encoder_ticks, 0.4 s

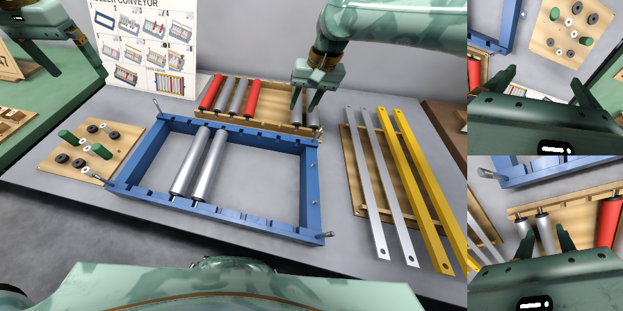R joints 121 32 -106 85 135 -100 92, 590 -181 89, 0 0 -100, 18 98 0, 43. L joints 133 57 -104 83 148 -126 69, 557 397 196, 0 0 -100, 1 100 0, 110. Torso joints 192. Base. Head 3 57. Camera 204 3 402, 54 3 -84, 5 -100 0
3422,2413,837,3020,3579,908,3095,43,3558,2701,869,2989,3730,609,2836,110,192,0,0,2048,2082,2700

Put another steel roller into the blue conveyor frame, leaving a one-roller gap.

3392,2396,843,2948,3560,910,3044,43,3558,2701,869,2989,3730,609,2836,110,192,0,0,2048,2082,2699
